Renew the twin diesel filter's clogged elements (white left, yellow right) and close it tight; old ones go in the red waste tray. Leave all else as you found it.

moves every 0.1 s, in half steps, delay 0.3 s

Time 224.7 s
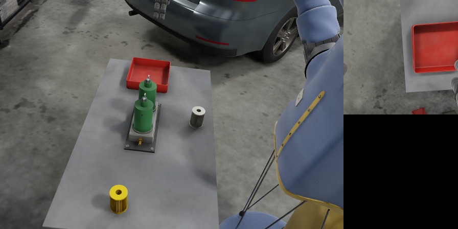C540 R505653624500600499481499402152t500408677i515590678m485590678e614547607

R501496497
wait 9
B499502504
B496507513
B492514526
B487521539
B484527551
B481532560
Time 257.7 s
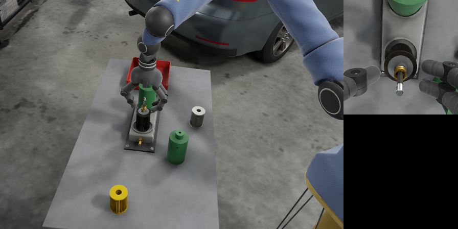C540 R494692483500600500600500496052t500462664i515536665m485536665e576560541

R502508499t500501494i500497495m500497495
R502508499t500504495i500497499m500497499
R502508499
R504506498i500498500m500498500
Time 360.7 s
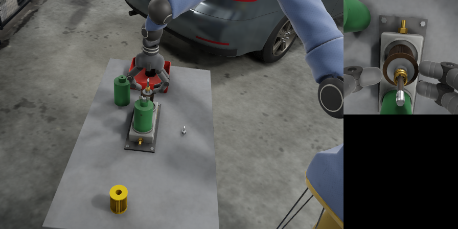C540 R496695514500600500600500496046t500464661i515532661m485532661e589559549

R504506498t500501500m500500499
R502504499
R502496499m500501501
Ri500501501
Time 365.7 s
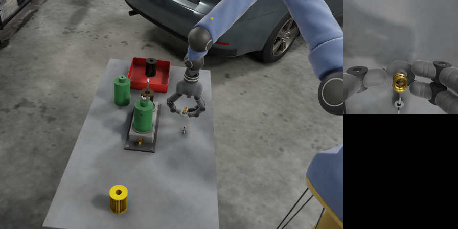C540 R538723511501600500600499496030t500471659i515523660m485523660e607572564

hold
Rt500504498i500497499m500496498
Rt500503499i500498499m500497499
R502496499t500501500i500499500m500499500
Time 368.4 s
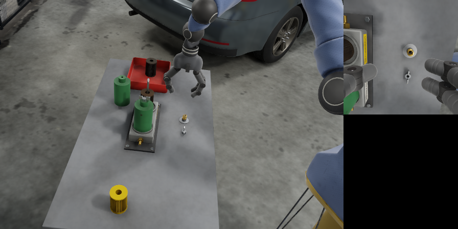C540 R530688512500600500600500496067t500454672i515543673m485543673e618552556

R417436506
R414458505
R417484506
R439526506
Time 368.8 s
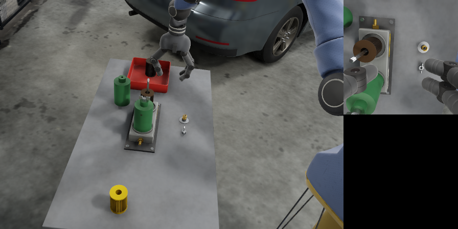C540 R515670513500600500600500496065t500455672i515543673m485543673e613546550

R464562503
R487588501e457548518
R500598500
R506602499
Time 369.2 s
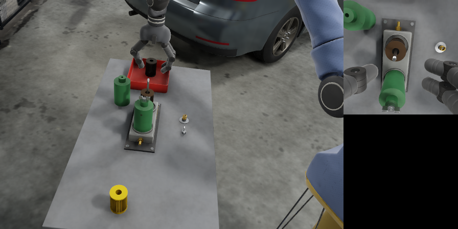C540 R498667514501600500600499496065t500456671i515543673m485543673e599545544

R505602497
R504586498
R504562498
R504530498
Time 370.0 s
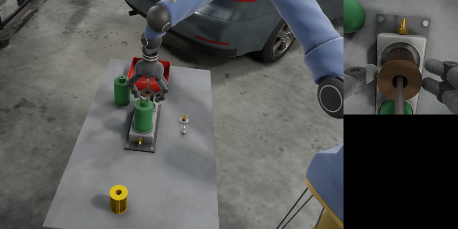C540 R496703514500600500600500496065t500456671i515543673m485543673e586564550

hold
hold
R504498498
hold
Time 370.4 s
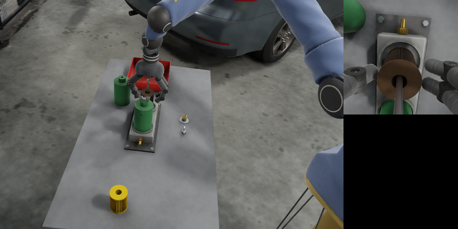C540 R496703514500600500600500496065t500456671i515543673m485543673e586564550

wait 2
Rt500504494i500495492m500495492
Rt500505492
Ri500496493m500496493
Rt500502496i500496493m500496493
Rt500500502i500495495m500496495
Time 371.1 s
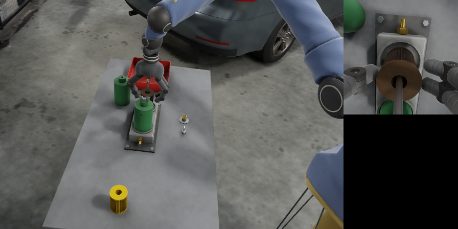C540 R496703514500600500600500496059t500458669i515540669m485539669e586564551

Rt500496506m500496496
Ri500496499m500496499
hold
Ri500494500m500495500
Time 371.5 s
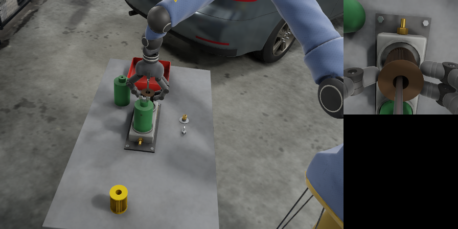C540 R496703514500600500600500496051t500460665i515534661m485534661e586564550

Ri500494500m500495500
Rt500502499i500499500m500499500
R502496499t500509492i500499499m500499499
Rt500513491i500497498m500497498
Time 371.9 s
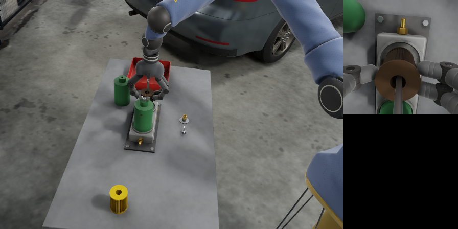C540 R496703514500600500600500496051t500457669i515530661m485530660e586564551

Rt500513492i500494497m500494497
R502484499t500510495
R502466499i500492497m500492497
R504440498t500508497
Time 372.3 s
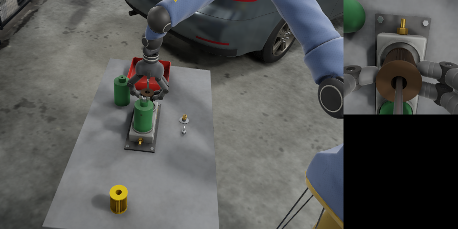C540 R496703514500600500600500496047t500461664i515531660m485531660e586564550

R504414498
R502394499
R502388499
R502386499
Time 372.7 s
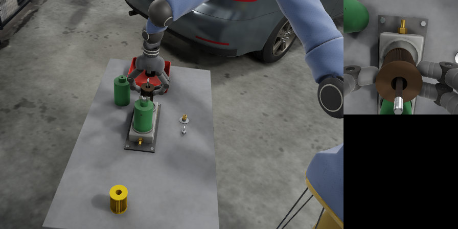C540 R496695514500600500600500496047t500460663i515530660m485530659e589561550

R501388497
R503402501
R503422505
R502458523
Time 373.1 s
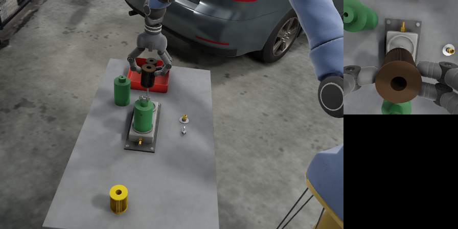C540 R496671514499600500600501496047t500460663i515530660m485530659e597549545

R501500550
R501532574
R502548585e492528521
R502556590
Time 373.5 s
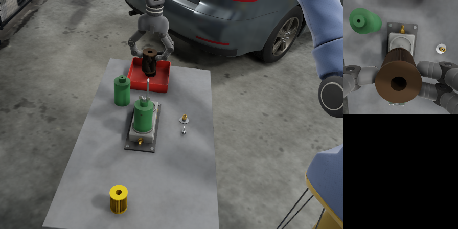C540 R496658517500600500600500496047t500460663i515530660m485530659e601541541

R503558587
R504558584
R505562586t500509498i500492496m500492497
R502564585
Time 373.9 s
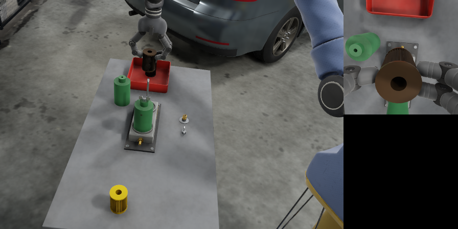C540 R495670536500600499600500496047t500460663i515530660m485530659e601546546

R502564585503500501500
R502564585
R503564582
R503556573503500501500
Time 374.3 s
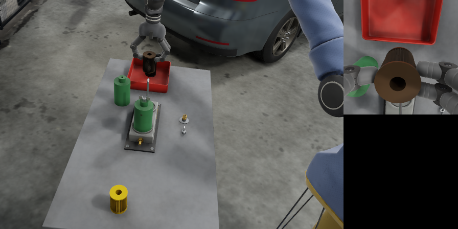C540 R495684555500600499600500496047t500459664i515529659m485529659e600555551

R503544558
R502526539
R502510514
hold
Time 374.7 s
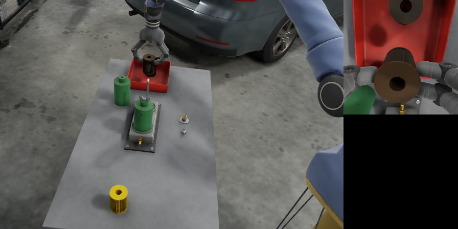C540 R494698572500600499600499496047t500459664i515529658m485529659e596563555

hold
hold
hold
R502530499
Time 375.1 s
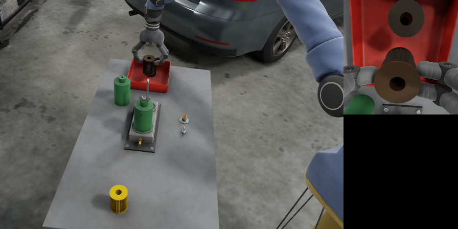C540 R494701576500600500600500496047t500459664i515529658m485529659e595566556

R504562498
R504570500
R502554499
R504528498
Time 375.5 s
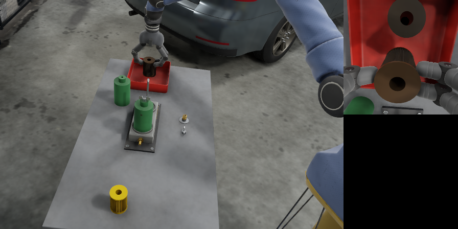C540 R494705575500600500600500496047t500459664i515529658m485529659e595567557

hold
hold
hold
hold
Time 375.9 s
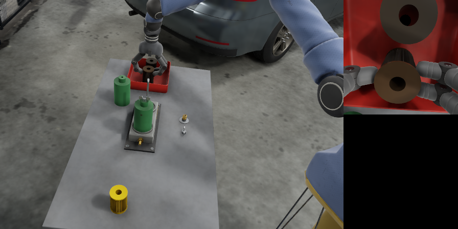C540 R494716576500600500600500496047t500459664i515529658m485529659e592575559

hold
R501494497
hold
R502494499
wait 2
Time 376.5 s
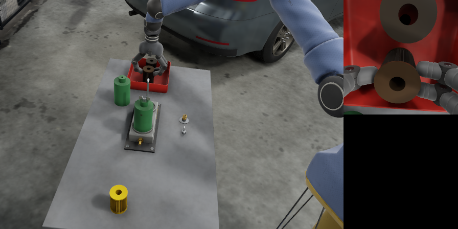C540 R494715576500600500600500496047t500459664i515529658m485529659e592575560

hold
R502496499t500505498i500496498m500496498
Rt500500499i500499500m500499500
Rt500498502i500501500m500501500
Rt500497504i500503500m500503500
Rt500495507i500504501m500504501
Rt500492510i500512513m500511513
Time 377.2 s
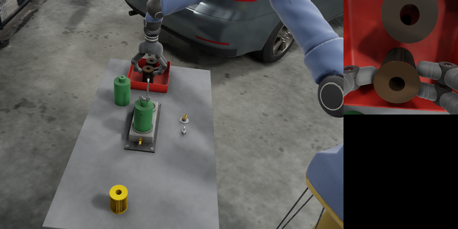C540 R494715576500600500600500496049t500458664i515529658m485529659e592575559

Rt500494509i500510517m500510517
Rt500500506
Ri500502506m500503506
Rt500503500i500504504m500505504
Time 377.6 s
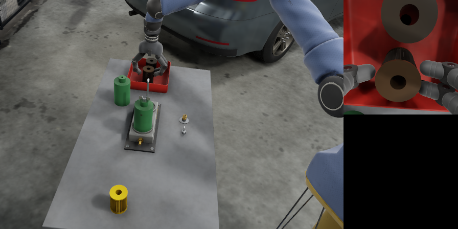C540 R494715576500600500600500496065t500450673i515538666m485537666e592575559

Rt500500499
Rt500500499m500503502
hold
Rt500501500
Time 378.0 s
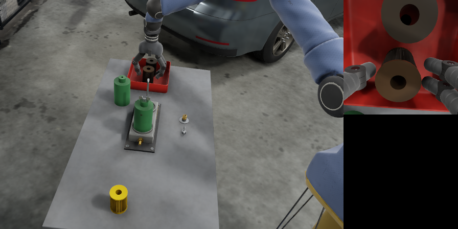C540 R494715576500600500600500496070t500452677i515544677m485545677e592575559

R504480498
R504450498
R502422495
R500404491
R501402478
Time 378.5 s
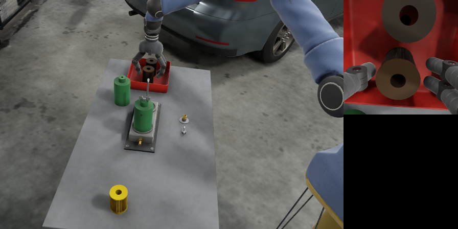C540 R494713576500600500600500496072t500452677i515546678m485547678e592574559

R500406458
R496414435
R493422419
R494434406
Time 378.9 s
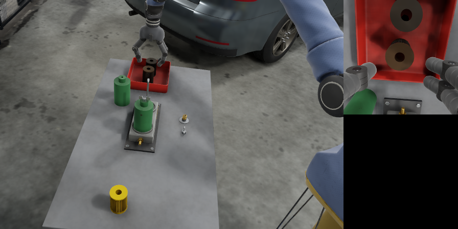C540 R494694572499600500600501496072t500452677i515546678m485547678e596563555

R495446399
R493454395
R494460392
R494466392
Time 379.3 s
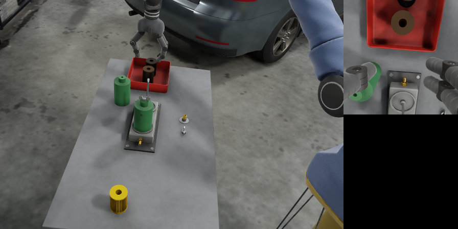C540 R493678555500600501600501496072t500452677i515546678m485547678e599553550

R493472391
R494476388
R494480388
R494484388
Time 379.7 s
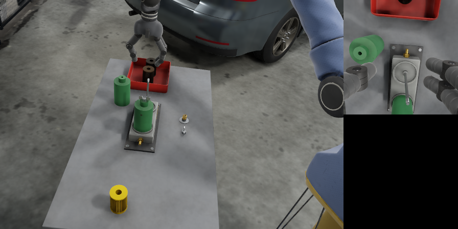C540 R491670532500600501600500496072t500452677i515546678m485547678e597548545

R493486386
R494490388
R493492386
R493496386
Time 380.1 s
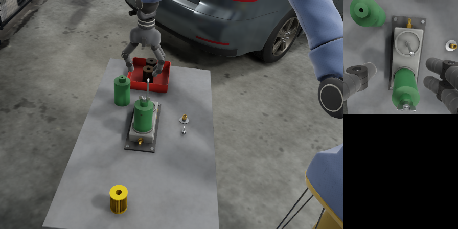C540 R490667507500600501600500496072t500452677i515546678m485547678e592545539

R493498386
R494502388496500502500
R493504386
R493508386
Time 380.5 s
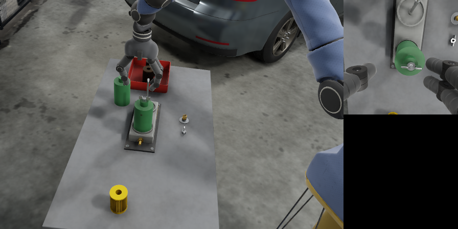C540 R489666483500600502600500496072t500452677i515546678m485547678e583542530

R493512386
R494514388e441520459
R495516390e436534468
R493522391e430544468
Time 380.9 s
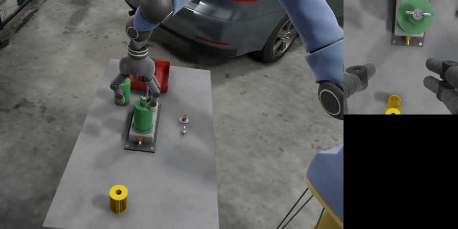C540 R487668458500600501600500496072t500452677i515546678m485547678e573540519

R493528391e429544462
R493534395e436532448
R494538397
R496544401
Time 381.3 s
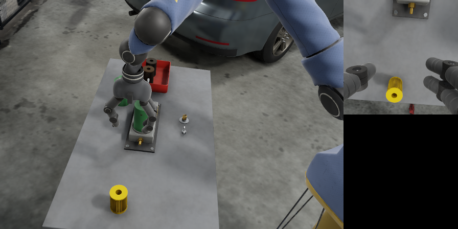C540 R486673434500600501600500496072t500452677i515546678m485547678e559544509

R497554404496500500500
R496568416
R496580429
R499580450e445562468
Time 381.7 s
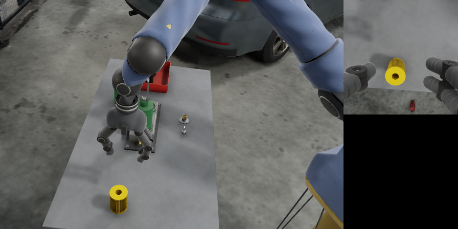C540 R484682412500600502600500496072t500452677i515546678m485547678e547548493

R499568474e452574500
R500546491e467558511
R502518499e487528506
R504500498e496510502
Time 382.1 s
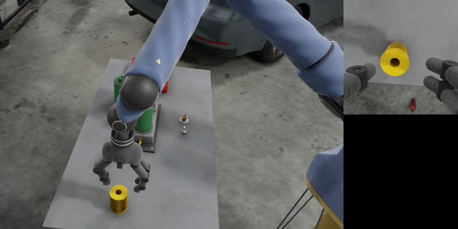C540 R484699399501600501600499496072t500452677i515546678m485547678e536557480

Re496506502
hold
R496510502
R489528505
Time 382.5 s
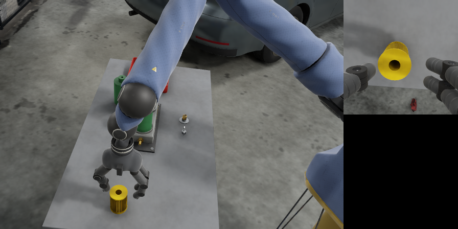C540 R484704398500600500600500496072t500452677i515546678m485547678e532563481

R486544504
R494552501
R502542499
hold
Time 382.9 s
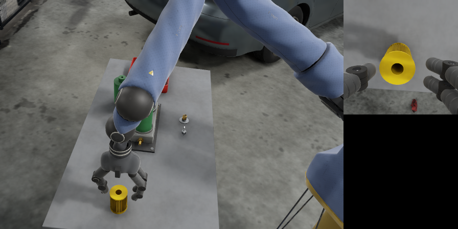C540 R482708399501600500600499496072t500452677i515546678m485547678e531565481

hold
R502496499
R502498499
hold
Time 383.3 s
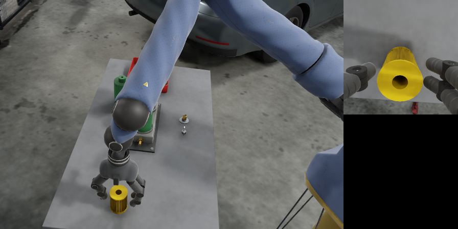C540 R481716399501600500600499496072t500452677i515546678m485547678e528569479

Rt500504494i500496494m500496494
Rt500505492i500495492m500495492
Rm500496493
Rt500504492i500496492m500496492
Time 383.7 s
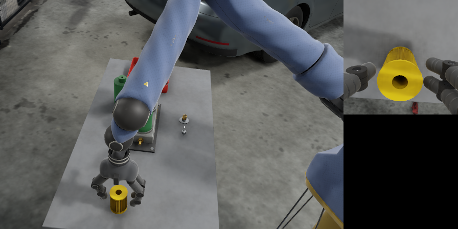C540 R481716399500600500600500496071t500452677i515546678m485546678e528569479

Rt500504493i500496492m500496492
Ri500496493m500496493
Rt500502497i500496494m500496494
Rt500502497i500495496m500495496
